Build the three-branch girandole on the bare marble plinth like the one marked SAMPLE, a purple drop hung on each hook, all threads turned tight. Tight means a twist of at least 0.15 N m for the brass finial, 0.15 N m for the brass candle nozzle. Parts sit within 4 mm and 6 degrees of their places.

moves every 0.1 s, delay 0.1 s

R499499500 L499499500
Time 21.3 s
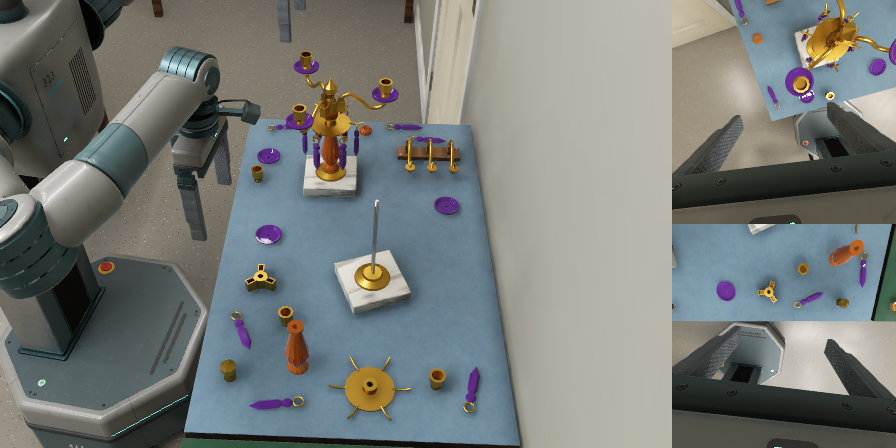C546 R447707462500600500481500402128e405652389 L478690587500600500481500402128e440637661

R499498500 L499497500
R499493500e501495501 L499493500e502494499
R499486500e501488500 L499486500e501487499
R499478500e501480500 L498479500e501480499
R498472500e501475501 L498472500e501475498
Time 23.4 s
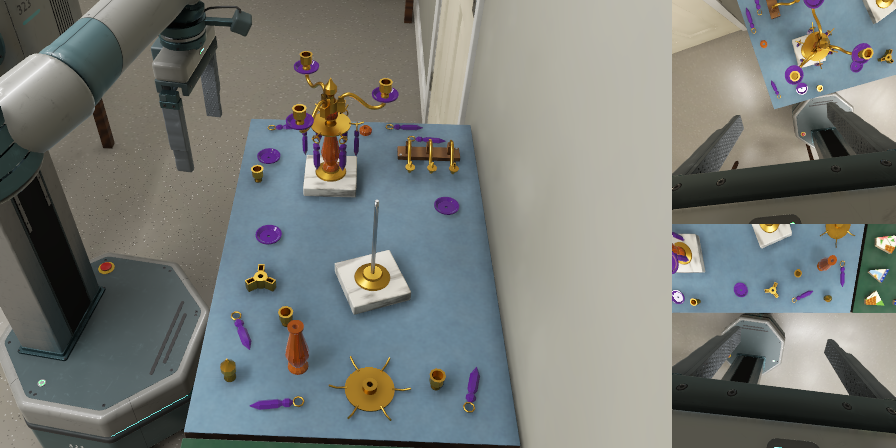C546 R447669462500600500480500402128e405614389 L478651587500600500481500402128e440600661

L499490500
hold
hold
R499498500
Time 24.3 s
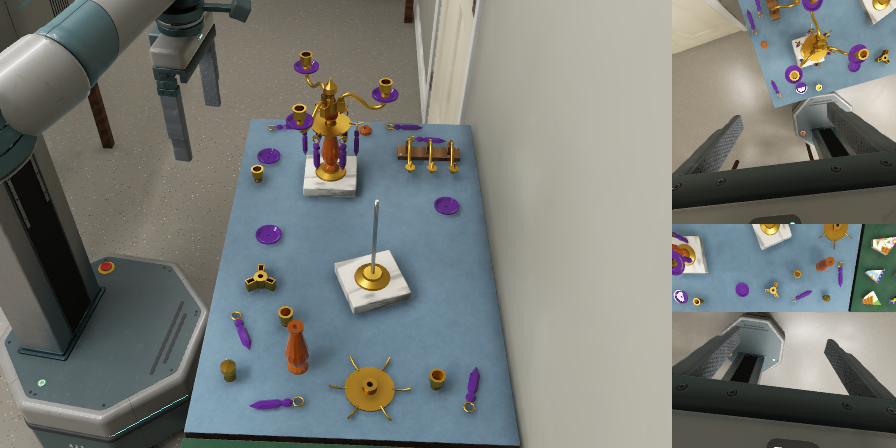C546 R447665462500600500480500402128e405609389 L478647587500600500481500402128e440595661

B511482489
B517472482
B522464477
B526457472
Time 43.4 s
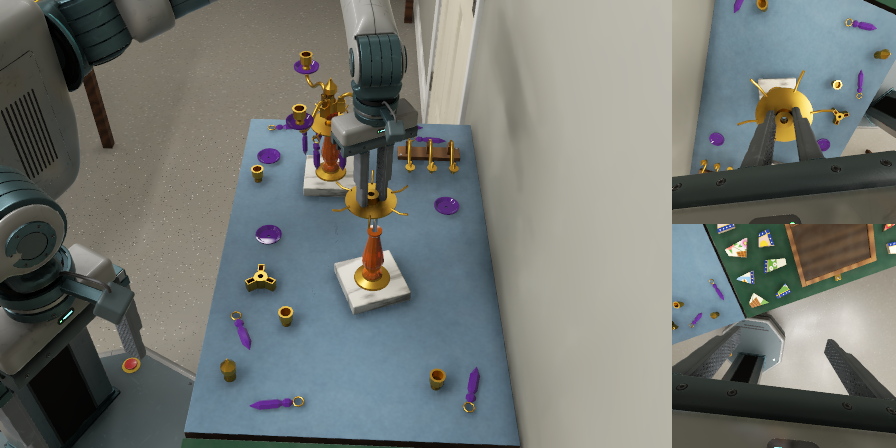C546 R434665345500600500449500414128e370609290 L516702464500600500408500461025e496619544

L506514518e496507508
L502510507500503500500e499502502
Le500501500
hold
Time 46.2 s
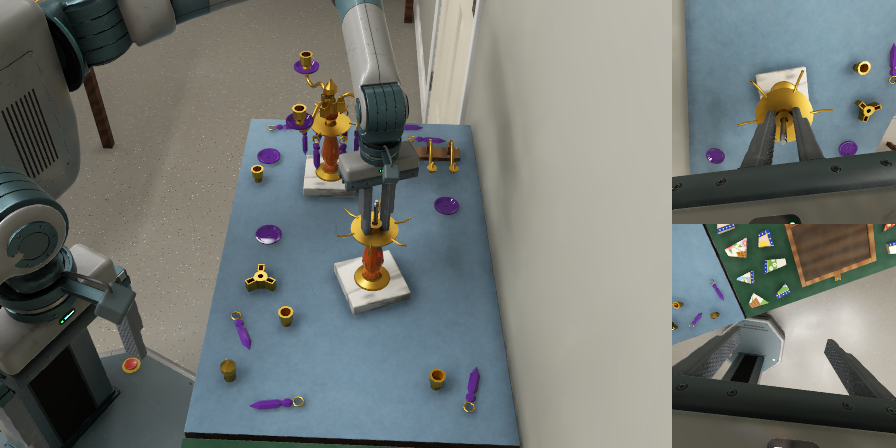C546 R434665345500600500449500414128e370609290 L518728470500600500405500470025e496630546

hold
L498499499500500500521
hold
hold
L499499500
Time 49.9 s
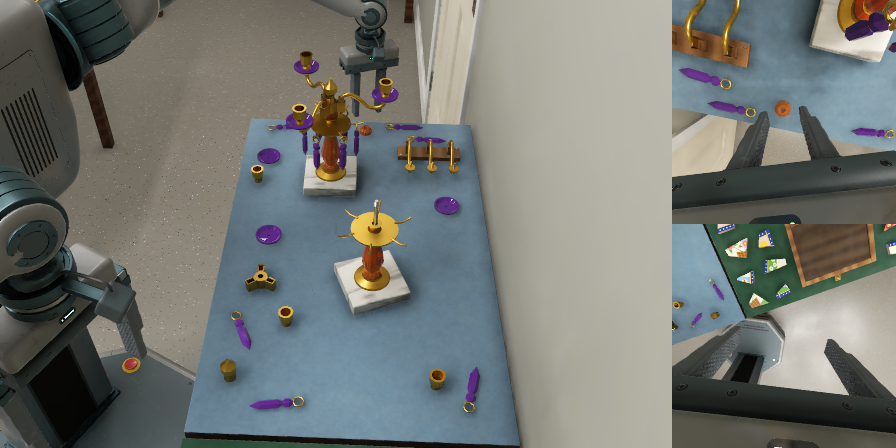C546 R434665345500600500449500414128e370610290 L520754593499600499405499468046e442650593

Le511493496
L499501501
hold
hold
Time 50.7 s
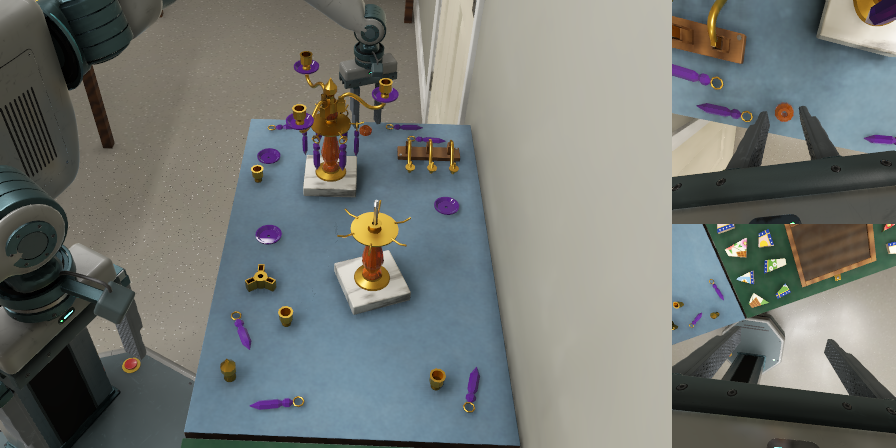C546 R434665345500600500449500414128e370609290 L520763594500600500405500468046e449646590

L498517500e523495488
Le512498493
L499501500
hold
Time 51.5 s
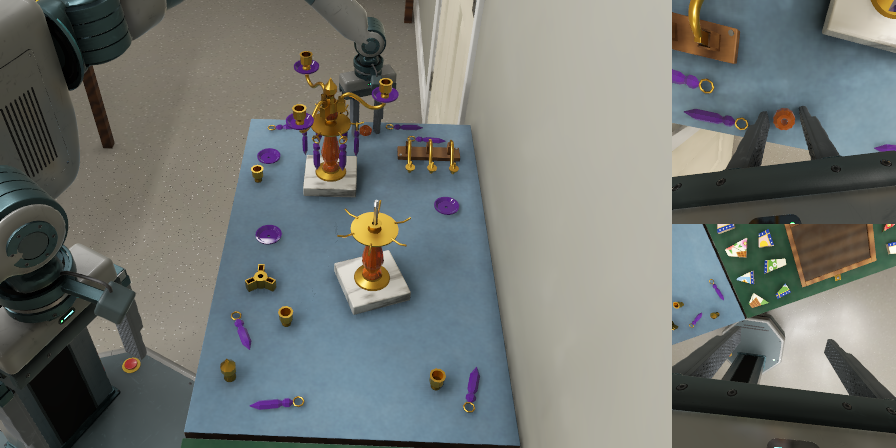C546 R434665345500600500449500414128e370609290 L520769594500600500405500468046e458643585

hold
L498498500
L498492499
L498481498
L497464494500500500490
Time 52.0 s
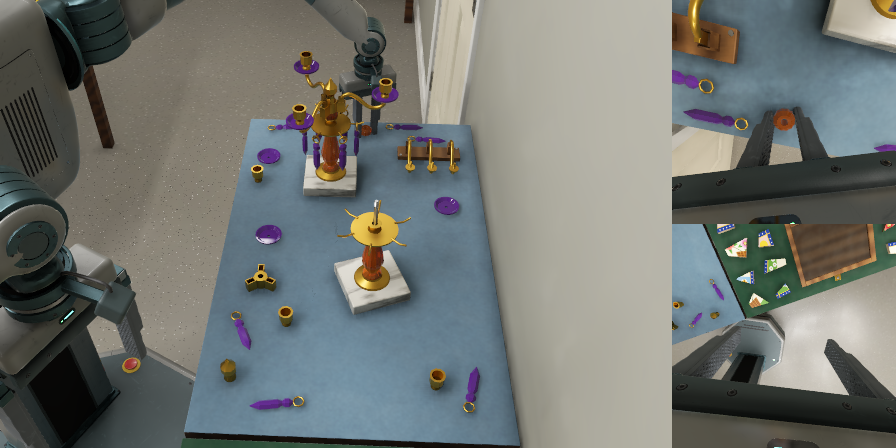C546 R434665345500600500449500414128e370609290 L520769594500600500405500468031e458643585

L496446489
L494432483
L493423477
L492420472
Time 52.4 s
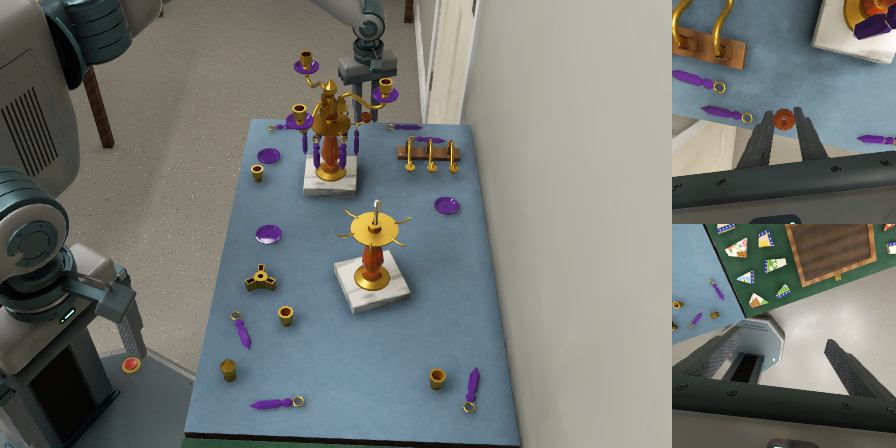C546 R434665345500600500449500414128e370609290 L519755591500600500405500468031e445643592

L491420468
L491421464
L491422461
L492424458e497498501
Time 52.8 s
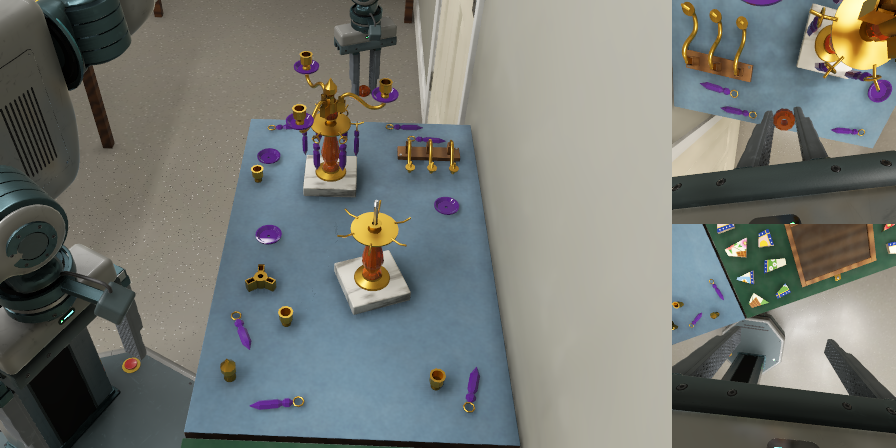C546 R434665345499600500449500414128e370609290 L517729581501600500405501468031e435641596

L492427454e507500498
L494432447
L497440439
L499452430
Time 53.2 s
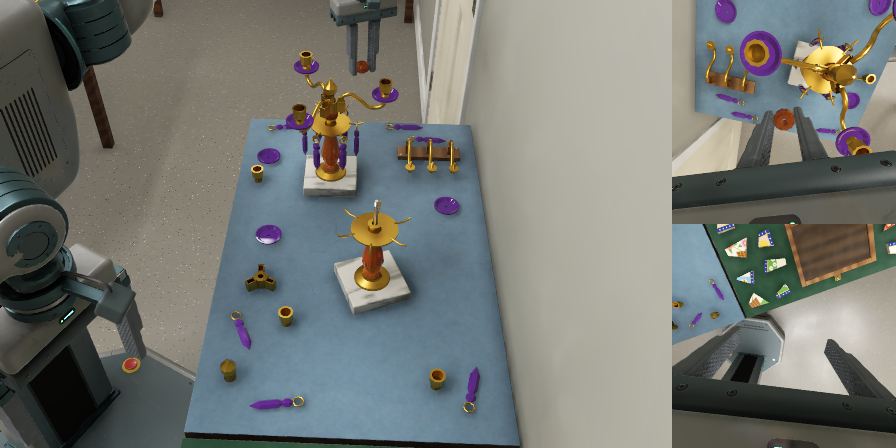C546 R434665345500600500449500414128e370609290 L515705567501600500405501468031e434641596

L501466422500501501500
L502479417
L502489414
L502495414499501500500
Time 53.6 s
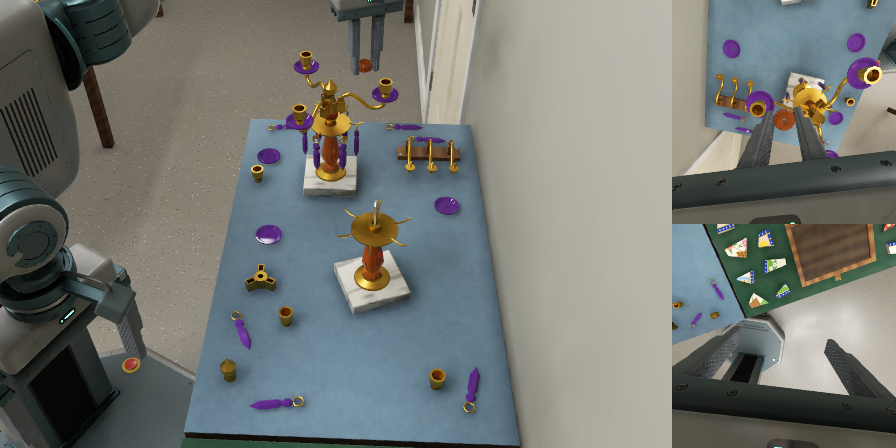C546 R434665345500600500449500414128e370609290 L515692543500600501405501468031e446638591

L501499413
L501501414
L500503414e557491456
L500507414e558490452
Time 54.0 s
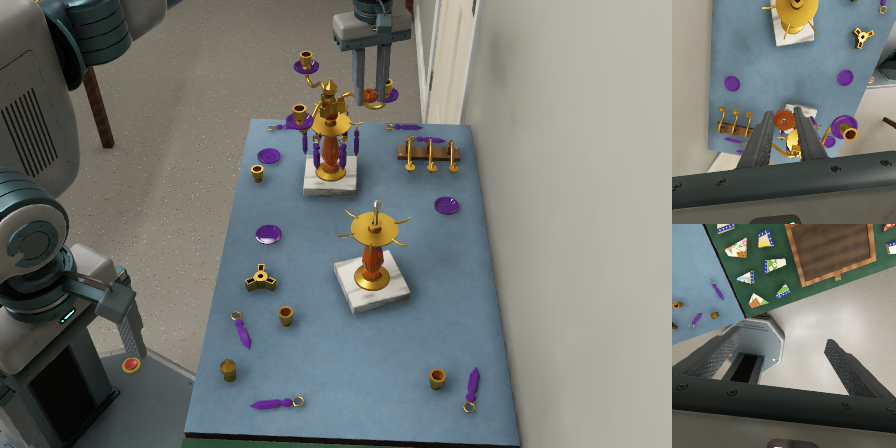C546 R434665345500600500449500414128e370609290 L516691515500600501405501469031e464635581

L501510415
L501516419
L502524425
L502531439
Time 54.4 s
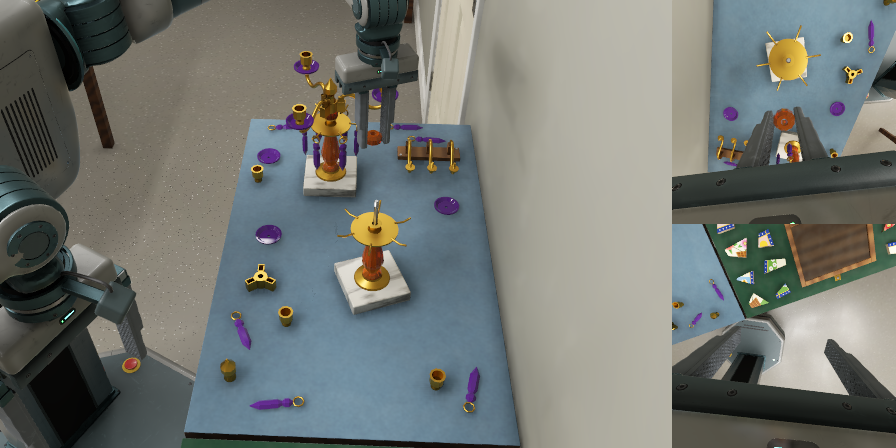C546 R434665345500600500449500414128e370609290 L517695487500600501405501469031e483632565

L502534459
L501529478
L500518492
hold
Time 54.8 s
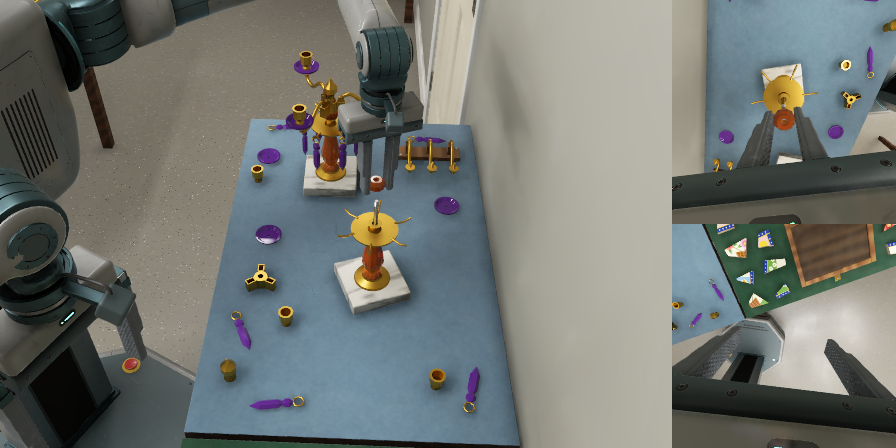C546 R434665344500600500449500414128e370609290 L518705471500600501405500469031e493635552

hold
hold
hold
L499503500500501500500
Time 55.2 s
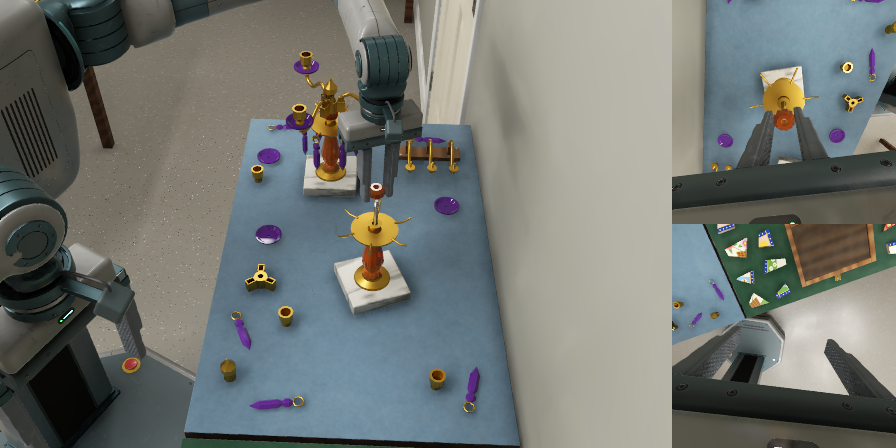C546 R434665345500600500449500414128e370609290 L518707470500600500405500469031e493636552

L499507499
L499510499
L499512500
L499517500
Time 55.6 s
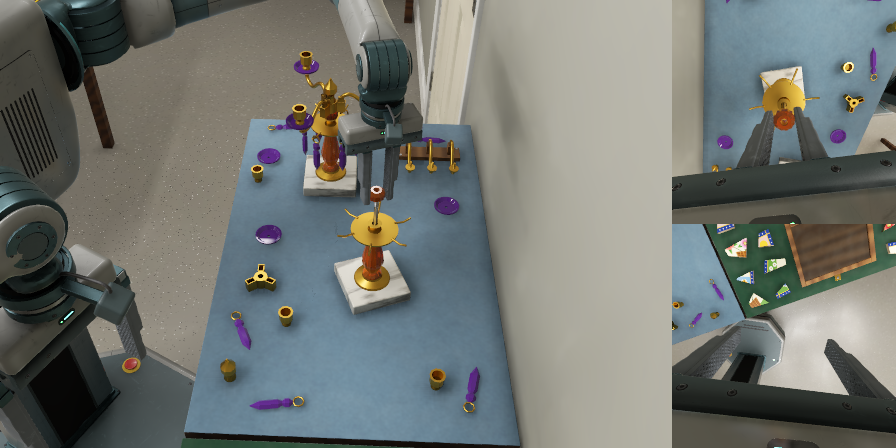C546 R434665345500600500449500414128e370609290 L518709470500600500405500470031e493636551

L499523500
L499529500e502509497
L499531500e502508497
L498526500
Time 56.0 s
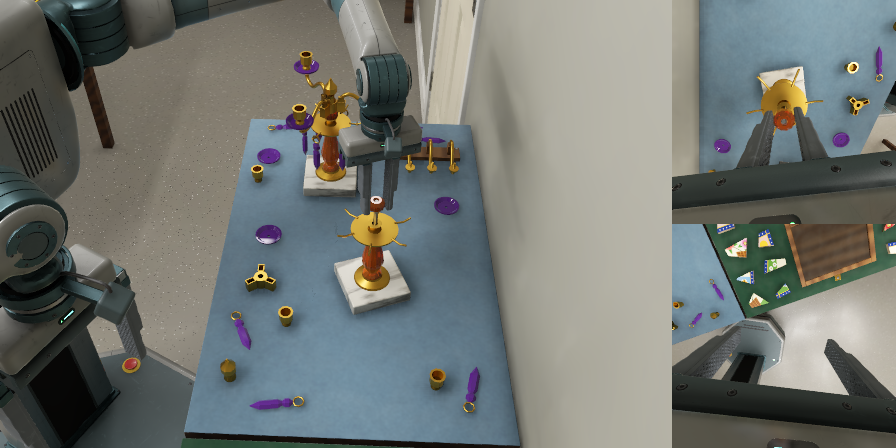C546 R434665345500600500449500414128e370609290 L518717470500600500405500470031e494639551

L498519499
L498511500
hold
hold
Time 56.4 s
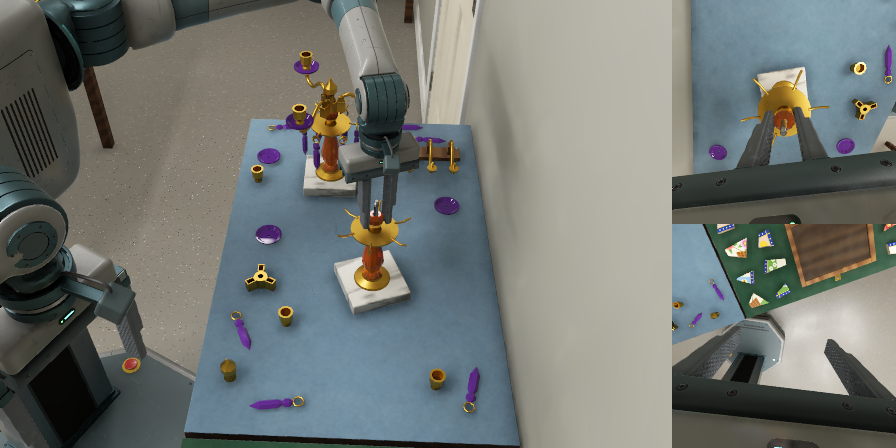C546 R434665345500600500449500414128e370609290 L518724470500600500405500470031e494641550

hold
L498499500500500500531
hold
hold
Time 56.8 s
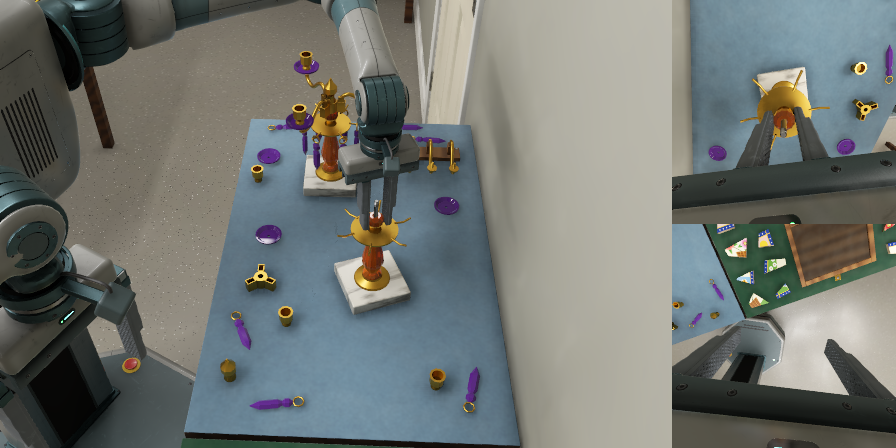C546 R434665345500600500449500414128e370609290 L518725470500600500405500470045e494641550

hold
L500497500
L499488500
L499477500
L499465500
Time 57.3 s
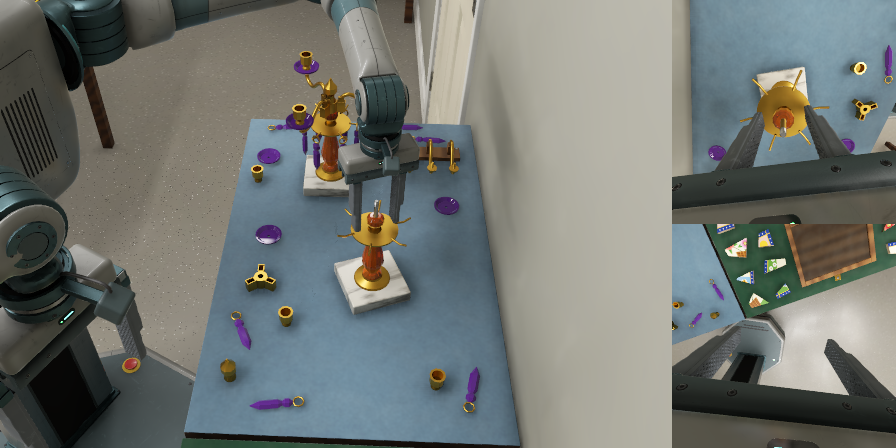C546 R434665344500600500449500414128e370609290 L518724470500600500405500470062e494641550

L498458500
L494461500500497500500
L487470500501493501500
L472485500502486501500
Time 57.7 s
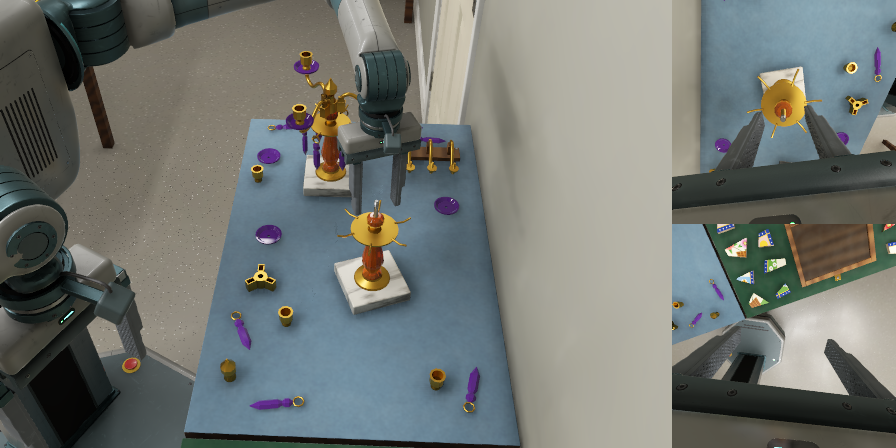C546 R434665345500600500449500414128e370609290 L517712470501600500405500469062e493637552

L457499501503480502500
L444517503504471502500e500504501
L438532503504465503500
L439546502504459504500
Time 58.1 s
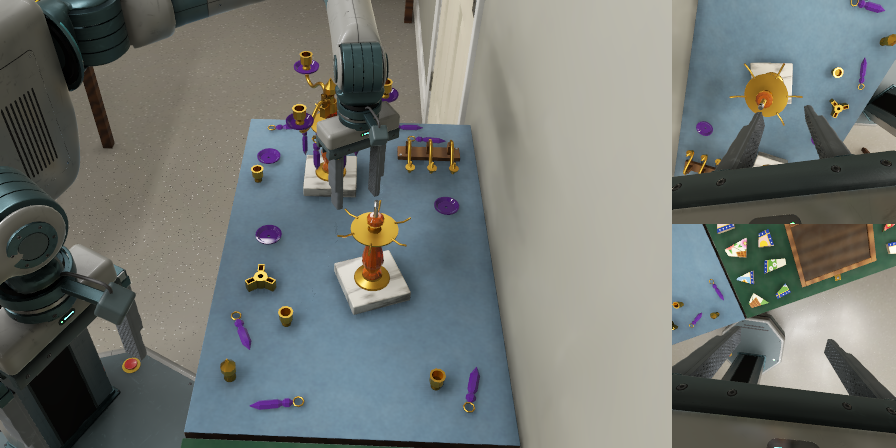C546 R434665344500600500449500414128e370609290 L506710470499600503413500451062e493637552

L443554501504457505500
L447559500503455506500
L448561500502455506500
L446559502501457506500
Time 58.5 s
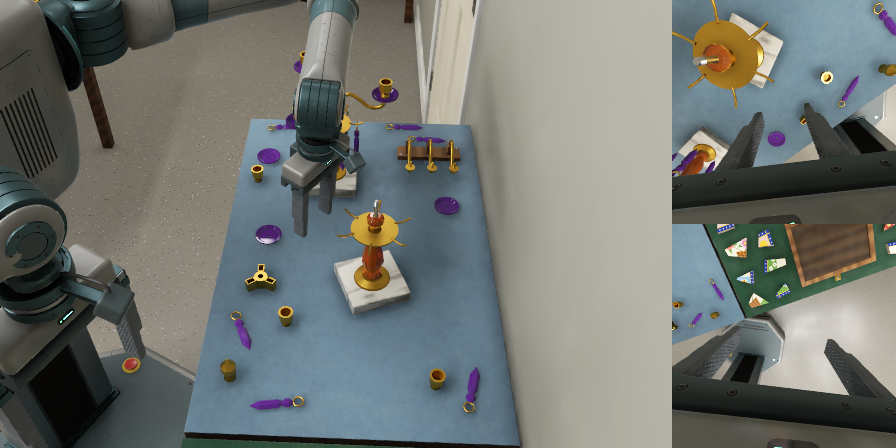C546 R434665344500600500449500414128e370609290 L487727471493600505445501416062e494644551

L445555505501460505500e494530502
L449548507501466505500e493526504
L456541507500474504500e493521505
L469534505500484502500
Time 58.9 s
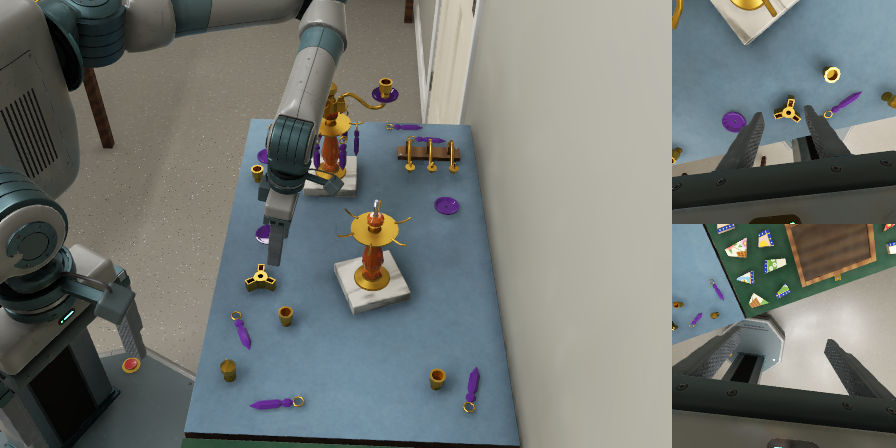C546 R434665345500600500449500414128e370609290 L470746472485599502488500401062e492654551

L482527503
L492518502500497500500
hold
hold
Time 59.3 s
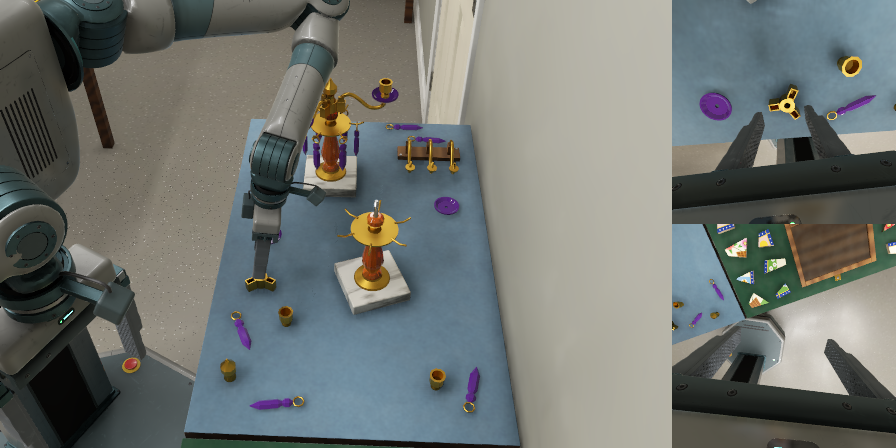C546 R434665344500600500449500414128e370609290 L462756474483599500502500400062e491659551

hold
hold
L499499500
L499501500
L499513501500501500500
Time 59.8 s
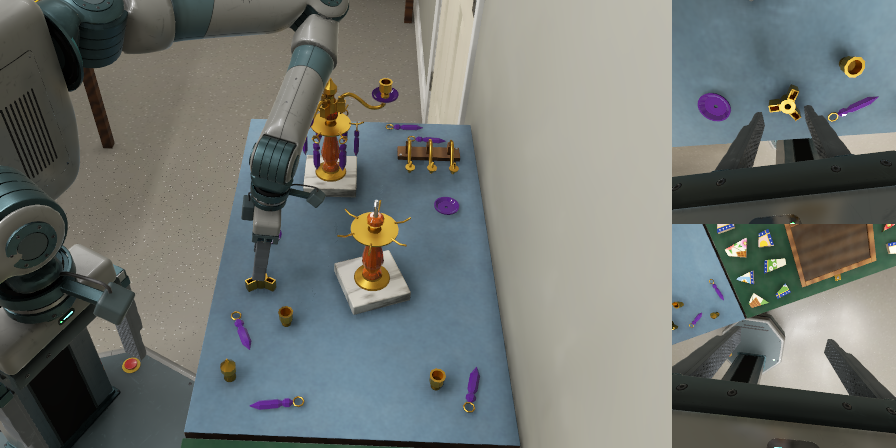C546 R434665344500600500449500414128e370609290 L462757474483599500503500400062e490660551

L499526502
L499532502
L499529501
L499518500
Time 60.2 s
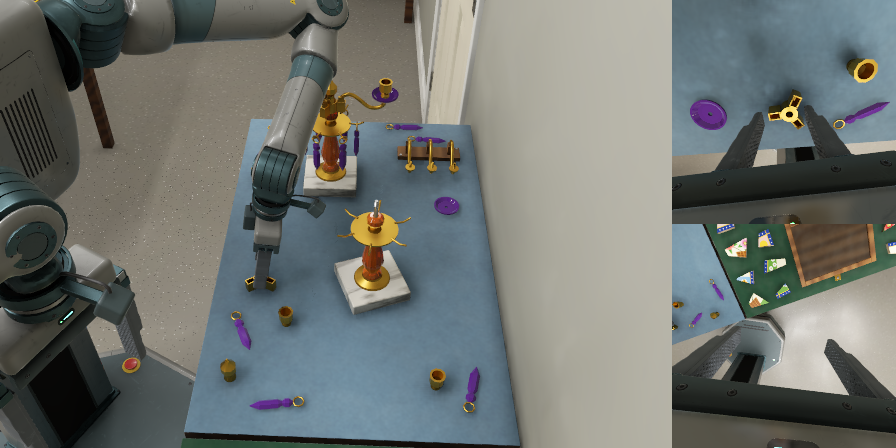C546 R434665344500600500449500414128e370609290 L462765474483598500502500400062e490663550

L499509500
hold
hold
L499499500
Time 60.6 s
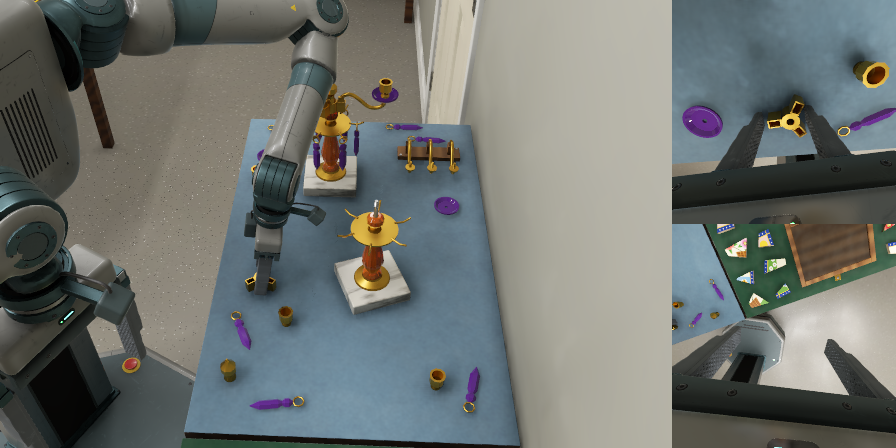C546 R434665344500600500449500414128e370609290 L462768474483599500502500400062e490665549

hold
L499499500500500500477
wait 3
L499494500
L500484500
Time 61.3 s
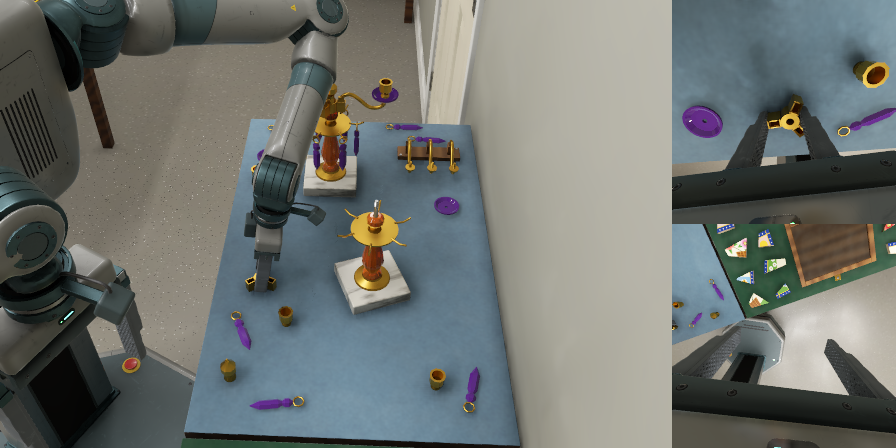C546 R434665344500600500449500414128e370609290 L462768474483598500502500400046e490665549

L507472498500502500490
L518461496500505500500
L530452494500512500500e508471500
L539443493500521500500e511466496
